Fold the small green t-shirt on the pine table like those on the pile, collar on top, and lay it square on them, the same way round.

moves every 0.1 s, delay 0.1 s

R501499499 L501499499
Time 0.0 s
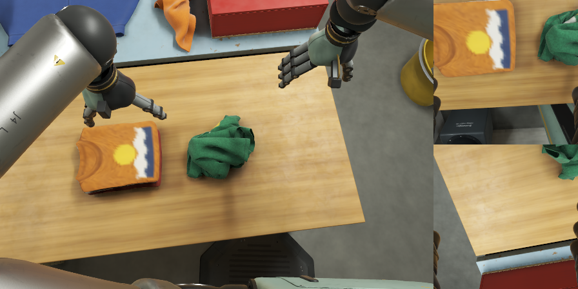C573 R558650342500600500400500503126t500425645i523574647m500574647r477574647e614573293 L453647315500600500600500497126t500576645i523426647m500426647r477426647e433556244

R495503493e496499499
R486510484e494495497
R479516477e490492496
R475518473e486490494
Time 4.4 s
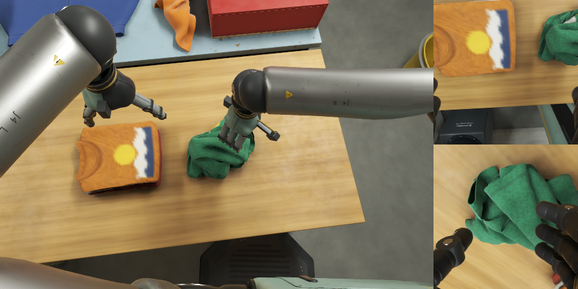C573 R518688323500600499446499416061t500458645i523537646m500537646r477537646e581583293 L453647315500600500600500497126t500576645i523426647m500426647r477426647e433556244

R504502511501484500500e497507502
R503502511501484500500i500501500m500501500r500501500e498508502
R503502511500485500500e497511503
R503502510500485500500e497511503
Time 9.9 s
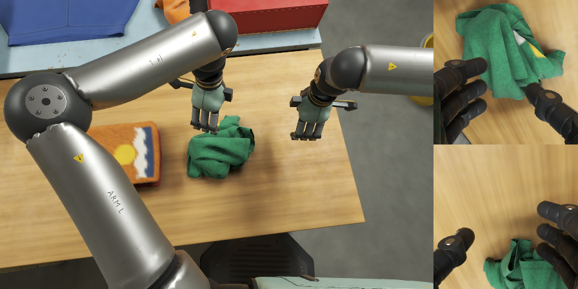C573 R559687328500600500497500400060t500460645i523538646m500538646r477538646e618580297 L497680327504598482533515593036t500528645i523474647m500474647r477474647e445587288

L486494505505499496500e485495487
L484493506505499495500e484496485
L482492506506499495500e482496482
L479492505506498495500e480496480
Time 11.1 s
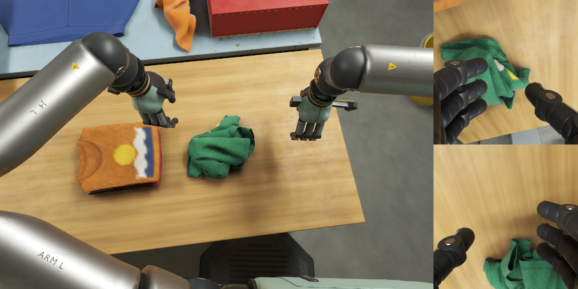C573 R559687328500600500497500400060t500460645i523538646m500538646r477538646e619580297 L469675329529595507520486597036t500528645i523474647m500474647r477474647e419583256

L485505486502495493500e487506476
L489506486502495491500e487508475
L493507485502495490500e488511475
L496508485502495490500e489514477
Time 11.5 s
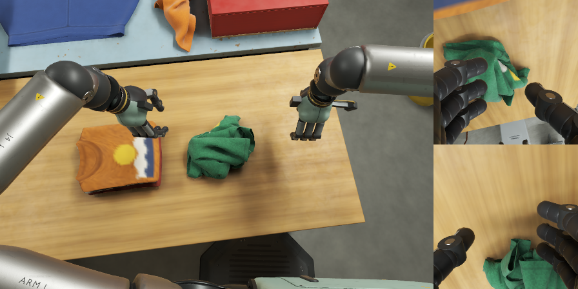C573 R559687328500600500497500400060t500460645i523538646m500538646r477538646e619580297 L463678324541590513510481598036t500528645i523474647m500474647r477474647e413587244

L500509485501495489500e489517478
L502509486501495488500e490520480
L504509488500494488500e491522482
L506510490499493488500
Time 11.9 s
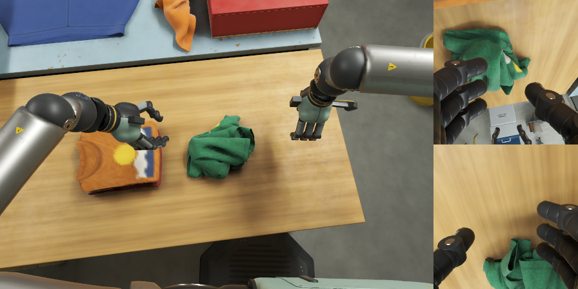C573 R559687328500600500497500400060t500460645i523538646m500538646r477538646e619580297 L464682318555581518499480598036t500528645i523474647m500474647r477474647e408596234

L508511492497493488500
L510511494496494488500e495534493
L513511495495495488500e496537496
L519511496494495488500e498538500
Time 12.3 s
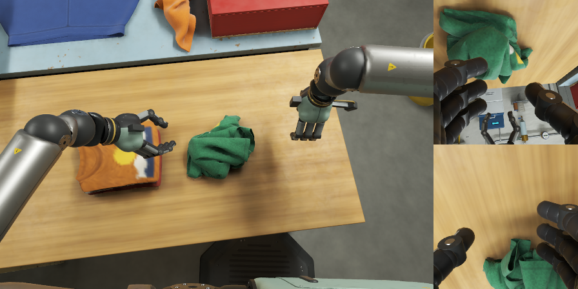C573 R559687328500600500497500400060t500460645i523538646m500538646r477538646e619580297 L468687316568571519486487598036t500528645i523474647m500474647r477474647e406610230

L524511497493497489500
L530509499493499489500
L533509500493500489500e504535516
L537507501493502490500e507531520
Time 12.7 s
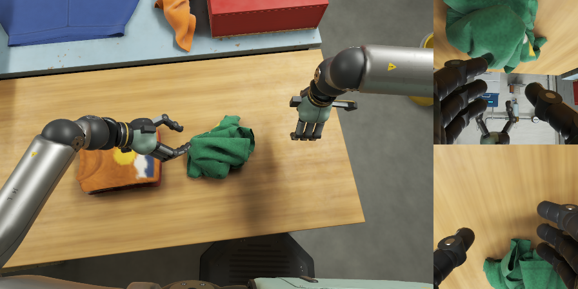C573 R559687328500600500497500400060t500460645i523538646m500538646r477538646e619580297 L481692316579560514482501598036t500528645i523474647m500474647r477474647e407625233

L541503502493504491500e509528526
L543502501493505493500e511526528
L544500500493507494500e514524532
L544499499493508495500e516519535
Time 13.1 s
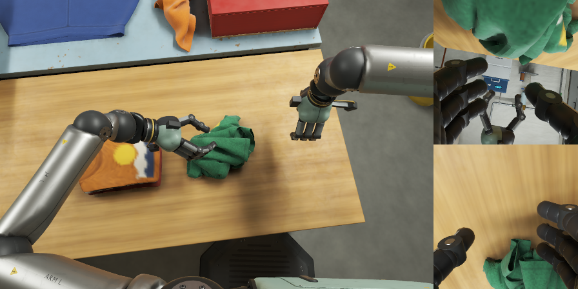C573 R559687328500600500497500400060t500460645i523538646m500538646r477538646e619580297 L499693317586551501491513599036t500528645i523474647m500474647r477474647e411637245

L543497498494509497500e516510536
L542496496494510499500e518507538
L541495496494511501500e521504539
L537495495495511503500e521497539
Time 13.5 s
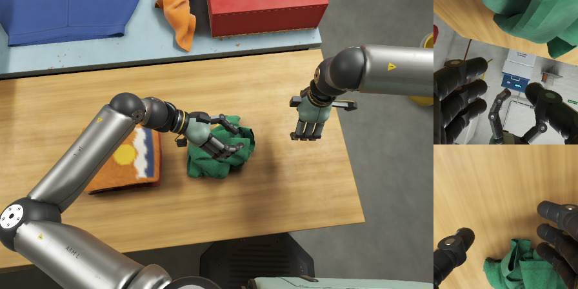C573 R559687328500600500497500400060t500460645i523538646m500538646r477538646e618580297 L518692315586548482507523597036t500528645i523474647m500474647r477474647e419640261

L533495494496510504500e520490537
L529495494497510506500e522488536
L525494494497511508500e525486536
L521495494497510509500e524481533
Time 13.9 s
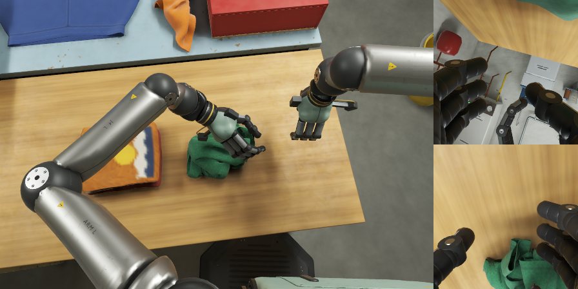C573 R559687328500600500497500400060t500460645i523538646m500538646r477538646e618580297 L530690313577554466520530593036t500528645i523474647m500474647r477474647e428635277

L517496495498509510500e524477531
L512497497499508511500e524474528
L508496498500507512500e524472527
L504496499501507513500e524471524
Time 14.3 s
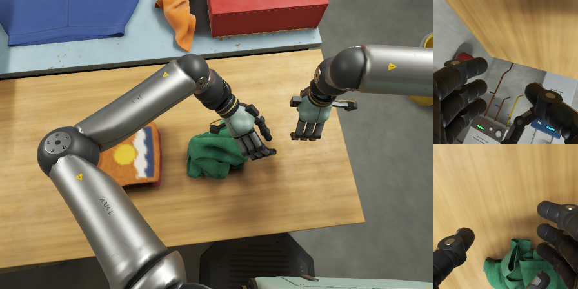C573 R559687328500600500497500400060t500460645i523538646m500538646r477538646e618580297 L535689311563564456526536590036t500528645i523474647m500474647r477474647e438624288

L501496501501506514500e525470522
L497496503501505514500e526469517
L494495505502504514500e525469514
L492494506503503514500e522470511
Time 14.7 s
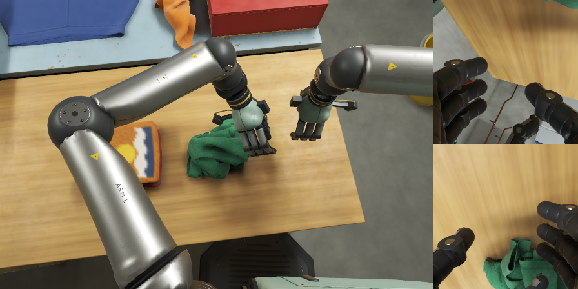C573 R559687328500600500497500400060t500460645i523538646m500538646r477538646e618580297 L533688313544577453525539588036t500528645i523474647m500474647r477474647e448610296

L490493507503502514500e523470509
L489492508504501514500e523471507
L488492508504500513500e520472504
L487490509504500512500e518473502
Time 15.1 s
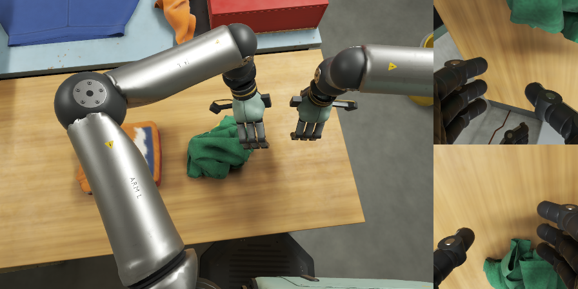C573 R559687328500600500497500400060t500460645i523538646m500538646r477538646e618580297 L528685317527586457518539590036t500528645i523474647m500474647r477474647e456597298

L487489509504500511500e520475502
L487490509504499511500e519477501
L487490509504499510500e517480500
L488489508503499509500e515482499
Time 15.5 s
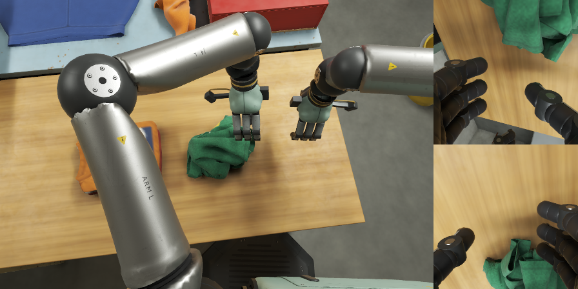C573 R559687328500600500497500400060t500460645i523538646m500538646r477538646e618580297 L522682321514591462512537592036t500528645i523474647m500474647r477474647e461589298

L489489507503498508500e514484499
L490490506503498508500e513486499
L491491505503499507500e512488499
L493492504503499505500e510490499
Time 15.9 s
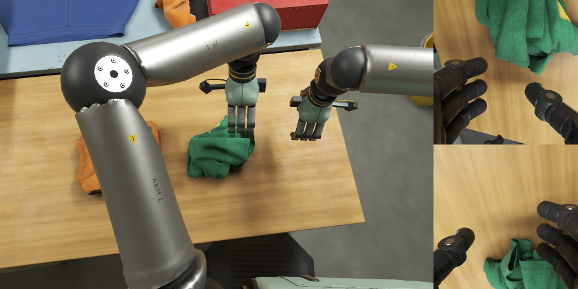C573 R559687328500600500497500400060t500460645i523538646m500538646r477538646e618580297 L516677325503594467505533594036t500528645i523474647m500474647r477474647e467580296

L495493504502499504500e508493499
L496495502501499503500e507496500
L497497501501500502500e505497500
hold
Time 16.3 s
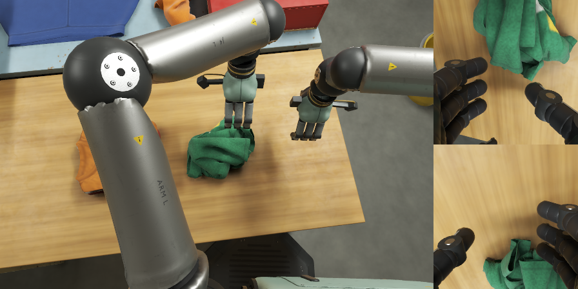C573 R559687328500600500497500400060t500460645i523538646m500538646r477538646e618580297 L514675327499595469503531595036t500528645i523474647m500474647r477474647e468578295

hold
hold
hold
R503500498 L503510498
R505501497 L506522497
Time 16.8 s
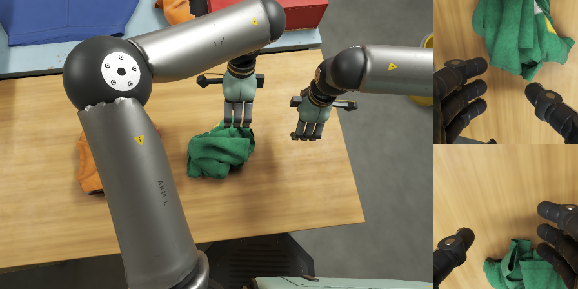C573 R560687328500600500497500400060t500460645i523538646m500538646r477538646e619580297 L514677327499595469503531595036t500528645i523474647m500474647r477474647e469578296

R506502497 L509529497
R506502496 L509532497
R506501496 L509534496
R506501496 L509533496
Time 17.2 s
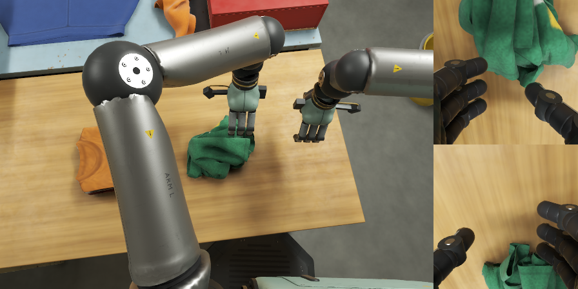C573 R562688327500600500497500400060t500460645i523538646m500538646r477538646e621580296 L518691326499595469503531595036t500528645i523474647m500474647r477474647e471587300

R506501496 L509531496
R505501497 L507525497
R503500498 L504514498
hold
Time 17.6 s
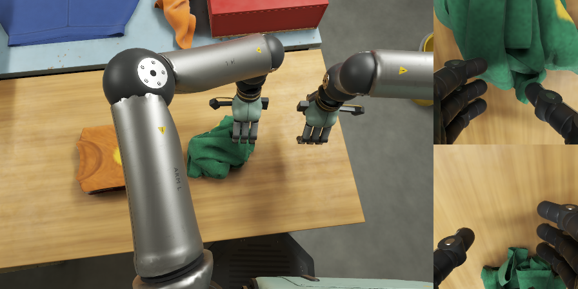C573 R564689326500600500497500400060t500460645i523538646m500538646r477538646e623580296 L521702325499595469503531595036t500528645i523474647m500474647r477474647e473595303

hold
hold
hold
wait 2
R500499499
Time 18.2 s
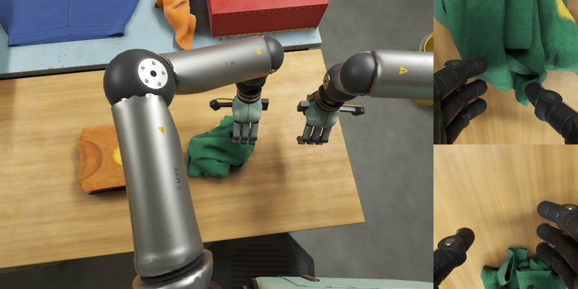C573 R564689326500600500497500400060t500460645i523538646m500538646r477538646e623580296 L521702325499595469503531595036t500528645i523474647m500474647r477474647e473594303

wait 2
L500503496
L500507493
L500510492
L500511493
L500512494e503506502
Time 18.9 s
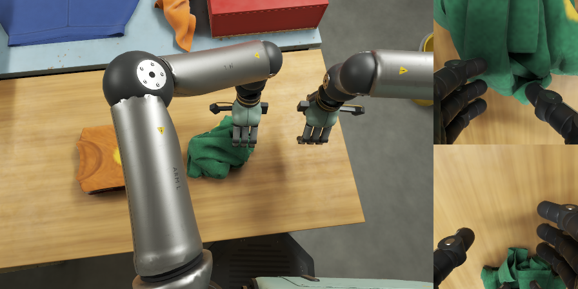C573 R564689326500600500497500400060t500460645i523538646m500538646r477538646e623580296 L521706323499595469503531595036t500528645i523474647m500474647r477474647e472597303

L501512496
L501511497
L500510498
L500506499
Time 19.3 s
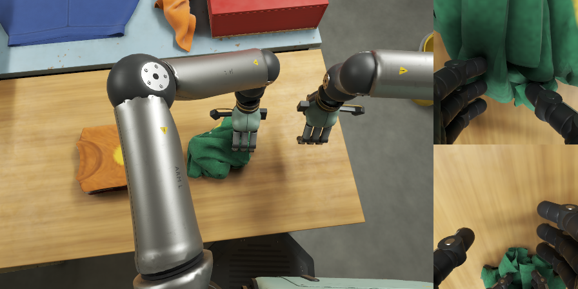C573 R564689326500600500497500400060t500460645i523538646m500538646r477538646e623580296 L521710321499595469503531595036t500528645i523474647m500474647r477474647e473599304

hold
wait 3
Lt500497500i500504500m500504500r500504500
Lt500495500i500505500m500506500r500505500
Li500505500r500505500
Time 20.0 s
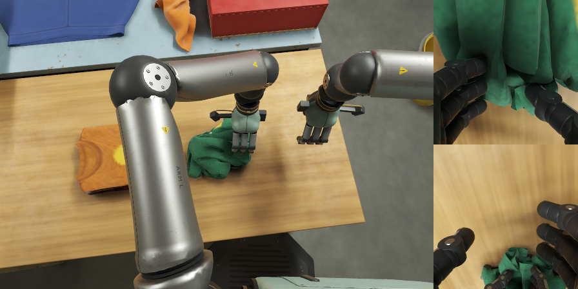C573 R564689326500600500497500400060t500460645i523538646m500538646r477538646e623580296 L521712321499595469503531595035t500528645i523475647m500475647r477475647e473600304

Lt500495500i500506500m500506500r500506500
Lt500495500i500506500m500506500r500505500
Lt500495500i500506500m500506500r500506500
Lt500495500i500506500m500506500r500506500
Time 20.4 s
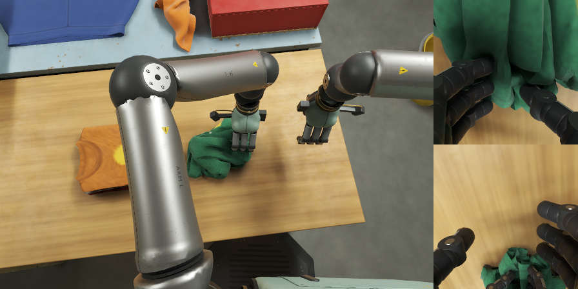C573 R564689326500600500497500400060t500460645i523538646m500538646r477538646e623580296 L521712321499595469503531595020t500521645i523482647m500483647r477482647e473600304

Lt500495500i500506500m500506500r500506500
Li500506500m500506500r500506500
Lt500495500i500506499m500506499r500506499
Lt500495500i500506499m500506499r500506499
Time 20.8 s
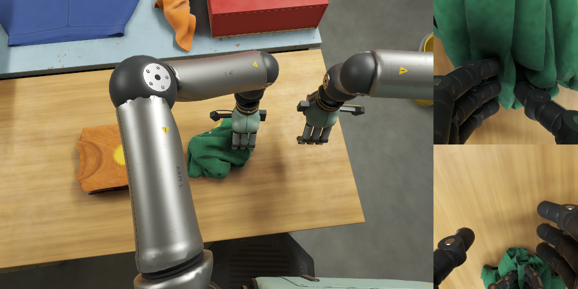C573 R564689326500600500497500400060t500460645i523538646m500538646r477538646e623580296 L521712321499595469503531595009t500516645i523488647m500490647r477489647e473600304

Li500506500m500506500r500505500
Lt500495500i500505500r500504500
Lt500495500i500506500m500505500r500504500
Lt500495500i500506499m500506499r500505500
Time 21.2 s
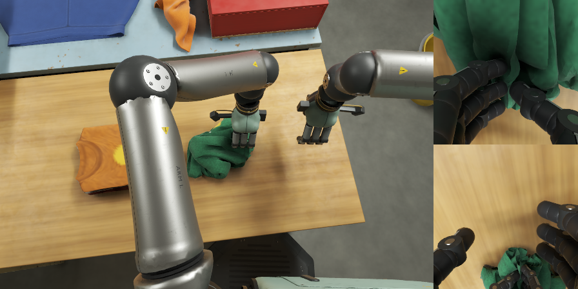C573 R564689326500600500497500400060t500460645i523538646m500538646r477538646e623580296 L521712321499595469503531595000t500513645i523494647m500494647r477495647e473600304

Lt500494499i500506499r500505500
Lt500491496i500505498m500507497r500503499
Lt500480490i500510495m500513494r500508496
Lt500472483i500514492m500518491r500512493
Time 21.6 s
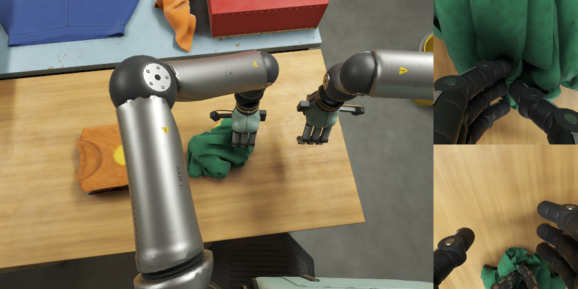C573 R564689326500600500497500400060t500460645i523538646m500538646r477538646e623580296 L521712321499595469503531595000t500512646i523498646m500494648r477500646e473600304

Lt500471483i500513493m500520491
hold
Li500504498m500522490r500502499
hold
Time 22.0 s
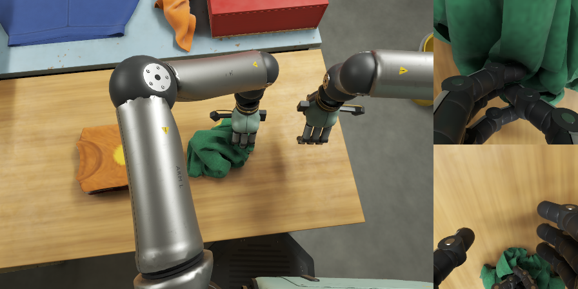C573 R564689326500600500497500400060t500460645i523538646m500538646r477538646e623580296 L521712321499595469503531595000t500507644i523509641m500491649r477510640e473600304

Li500503499
hold
hold
Lm500524489
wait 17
L499493499
L497486500
L496481500
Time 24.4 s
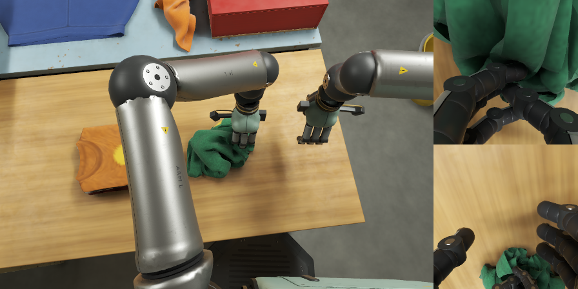C573 R564689326500600500497500400060t500460645i523538646m500538646r477538646e623580296 L521710321499595469503531595000t500506644i523510641m500490649r477511640e472598304

L496480500
L496479500
L496480500
L497481501
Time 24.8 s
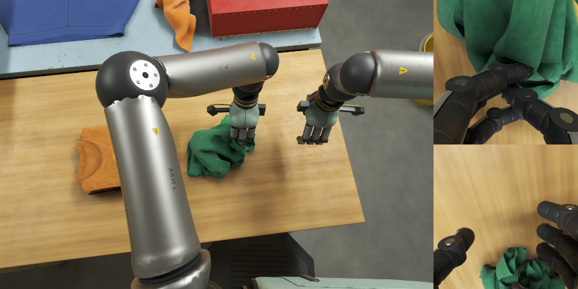C573 R564689326500600500497500400060t500460645i523538646m500538646r477538646e623580296 L519702322499595469503531595000t500505644i523511641m500490649r477511640e469593302

L497484500
L498490499
hold
hold
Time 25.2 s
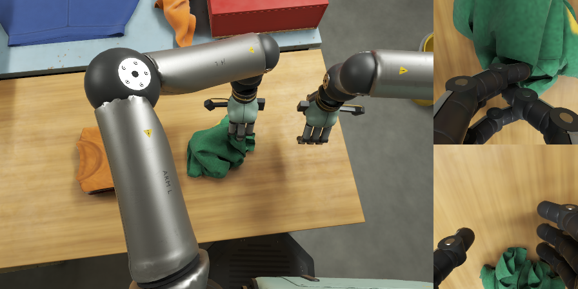C573 R564688326500600500497500400060t500460645i523538646m500538646r477538646e623580296 L518696322499595469503531595000t500505644i523511640m500490649r477511640e468590301

hold
hold
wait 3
L496491500
L491483500
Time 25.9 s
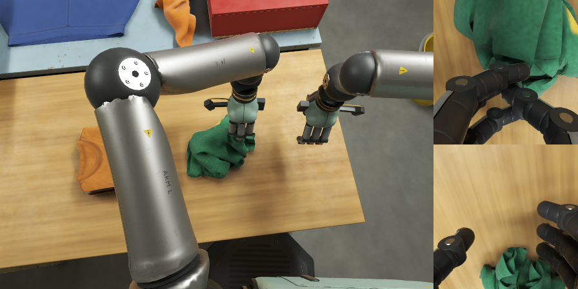C573 R564689326500600500497500400060t500460645i523538646m500538646r477538646e623580296 L517696322499595469503531595000t500505644i523512640m500490649r477511640e468589300

L488479500
L486479499
L483479500e493485491
L481480500
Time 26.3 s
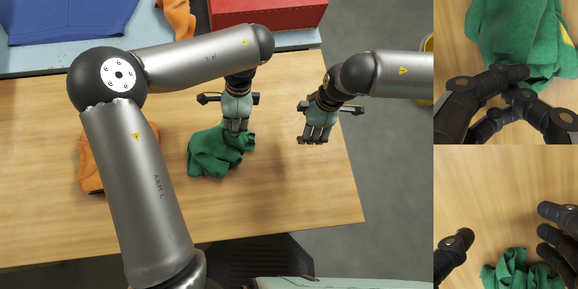C573 R564689326500600500497500400060t500460645i523538646m500538646r477538646e623580296 L512687323499595469503531595000t500505644i523512640m500490650r477511640e463583296

L479482499502500500500
L477484498504500500500
L475485499506500500500
L475487499507500501500
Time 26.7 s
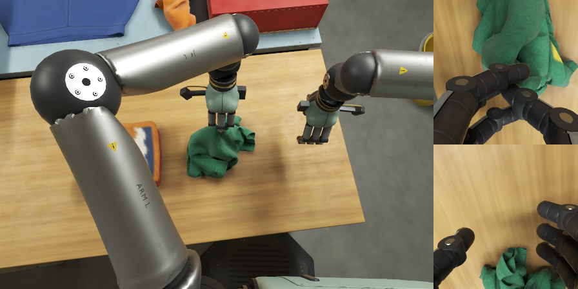C573 R564688326500600500497500400060t500460645i523538646m500538646r477538646e623580296 L502680323500596473503527596000t500505644i523512640m500490650r477511640e454579290

L475489498506500501500
L476491498505500500500
L477493499505500500500
L480495499505500500500
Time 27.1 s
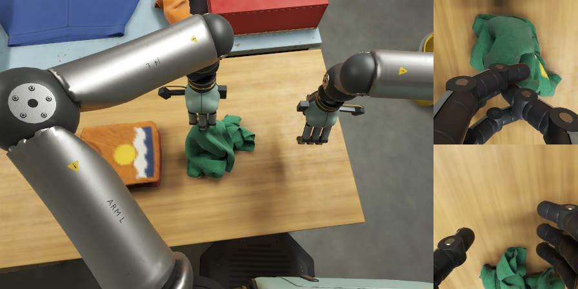C573 R564689326500600500497500400060t500460645i523538646m500538646r477538646e623580296 L491676323500598482503518598000t500505644i523512640m500490650r477511640e444577282

L490497499
L498498499
L501499499
hold
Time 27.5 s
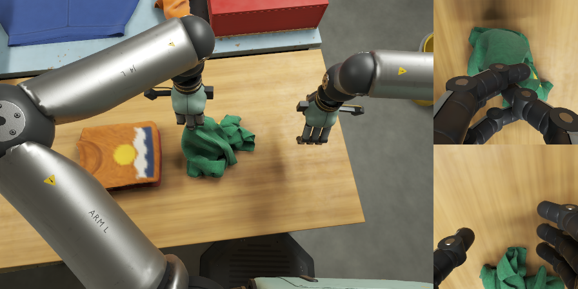C573 R564688326500600500497500400060t500460645i523538646m500538646r477538646e623580296 L486675323500599486503514599000t500505644i523512640m500490650r477511640e442577280

hold
hold
hold
hold
hold
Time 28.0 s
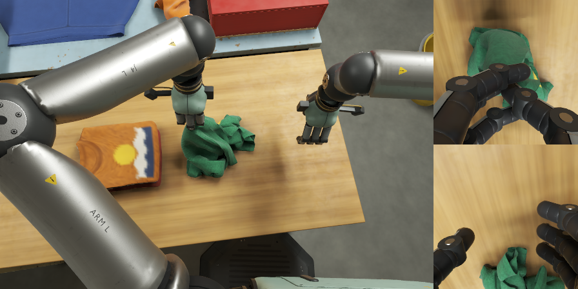C573 R564689326500600500497500400060t500460645i523538646m500538646r477538646e623580296 L486675323500599486503514599000t500505644i523512640m500490650r477511640e442577280

hold
R490501497t500503500i500497500m500497500r500497500
R480502495t500507500i500495500m500495500r500495500 L501499499
R474504495t500505500e475503504
R472506495t500505500i500495500m500495500r500495500
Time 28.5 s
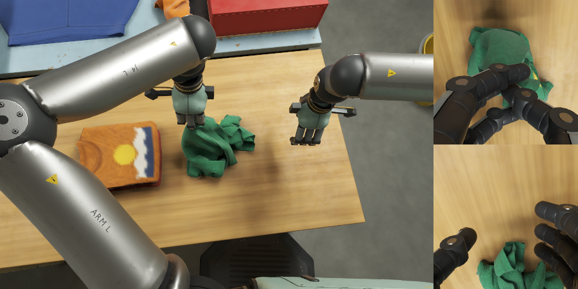C573 R556690325500600500497500400052t500464645i523534646m500534646r477534646e616581297 L486675324500599486503514599000t500505644i523512640m500490650r477511640e442577280

R471509494t500505500i500495500m500495500r500495500
R470511494t500505500i500495500m500495500r500495500
R470513495t500507499
R471515495t500501500i500499500m500499500r500499500
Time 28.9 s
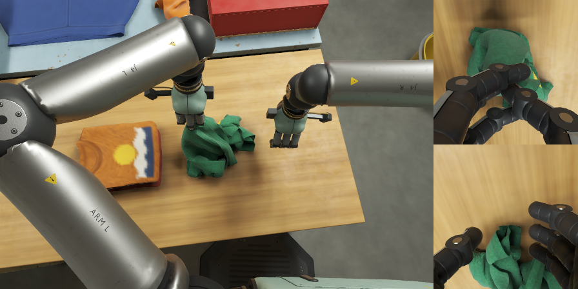C573 R543695323500600500497500400042t500469645i523529647m500529647r477529647e604586299 L486675324500599486503514599000t500505644i523512640m500490650r477511640e442577280

R472516495t500505499i500498500m500498500r500498500
R472519495t500499500i500499500m500499500r500499500
R474522496t500499500
R478524497t500499500
